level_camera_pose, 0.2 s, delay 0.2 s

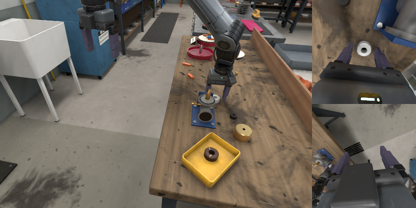R -174 234 570, 0 100 0, -90 0 43, 94. L 266 459 623, 0 100 -1, -99 0 11, 64. Base. Camera 483, 1 63 78, 100 -1 0
R456559392500600500410500543094 L567615406500600499401500511064 B500500500

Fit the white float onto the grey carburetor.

L567617406500600499401500511064
